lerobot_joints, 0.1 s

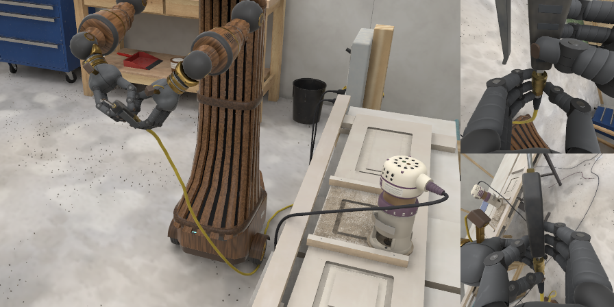R joints 43 -7 43 48 -59 57, 768 12 1033, 41 73 -55, 50 -68 -54, 17, tips 0 -19 144, 23 16 146, 0 16 146, -23 16 146. L joints 40 -6 46 -140 72 -116, 712 18 985, 22 -68 -70, -43 -71 56, 13, tips 0 18 144, 23 -12 146, 0 -13 146, -23 -10 146. Torso joints 944. Camera 1917 706 1611, -84 -29 -47, -34 94 3
{"right_j1.pos": 42.9, "right_j2.pos": -7.1, "right_j3.pos": 42.6, "right_j4.pos": 48.3, "right_j5.pos": -59.1, "right_j6.pos": 56.7, "right_grip.pos": 14, "right_thumb_x.pos": 0.0, "right_thumb_y.pos": -18.7, "right_thumb_z.pos": 144.4, "right_index_x.pos": 23.0, "right_index_y.pos": 16.5, "right_index_z.pos": 146.3, "right_middle_x.pos": 0.0, "right_middle_y.pos": 16.3, "right_middle_z.pos": 146.2, "right_ring_x.pos": -23.0, "right_ring_y.pos": 16.2, "right_ring_z.pos": 146.2, "left_j1.pos": 39.8, "left_j2.pos": -5.6, "left_j3.pos": 46.1, "left_j4.pos": -140.0, "left_j5.pos": 71.9, "left_j6.pos": -116.1, "left_grip.pos": 11, "left_thumb_x.pos": 0.0, "left_thumb_y.pos": 18.0, "left_thumb_z.pos": 143.6, "left_index_x.pos": 23.0, "left_index_y.pos": -12.4, "left_index_z.pos": 145.5, "left_middle_x.pos": 0.0, "left_middle_y.pos": -13.1, "left_middle_z.pos": 145.6, "left_ring_x.pos": -23.0, "left_ring_y.pos": -10.1, "left_ring_z.pos": 146.1, "t1.pos": 944.2}

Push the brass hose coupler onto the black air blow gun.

{"right_j1.pos": 41.8, "right_j2.pos": -7.2, "right_j3.pos": 44.3, "right_j4.pos": 48.0, "right_j5.pos": -59.5, "right_j6.pos": 57.1, "right_grip.pos": 2, "right_thumb_x.pos": 0.0, "right_thumb_y.pos": 15.6, "right_thumb_z.pos": 123.9, "right_index_x.pos": 23.0, "right_index_y.pos": -4.5, "right_index_z.pos": 137.3, "right_middle_x.pos": 0.0, "right_middle_y.pos": -3.2, "right_middle_z.pos": 137.9, "right_ring_x.pos": -23.0, "right_ring_y.pos": -3.5, "right_ring_z.pos": 138.2, "left_j1.pos": 40.2, "left_j2.pos": -5.6, "left_j3.pos": 46.0, "left_j4.pos": -139.9, "left_j5.pos": 72.2, "left_j6.pos": -115.7, "left_grip.pos": 0, "left_thumb_x.pos": 0.0, "left_thumb_y.pos": -14.3, "left_thumb_z.pos": 125.0, "left_index_x.pos": 23.0, "left_index_y.pos": 1.8, "left_index_z.pos": 139.4, "left_middle_x.pos": 0.0, "left_middle_y.pos": 3.6, "left_middle_z.pos": 138.5, "left_ring_x.pos": -23.0, "left_ring_y.pos": 8.9, "left_ring_z.pos": 136.1, "t1.pos": 944.4}
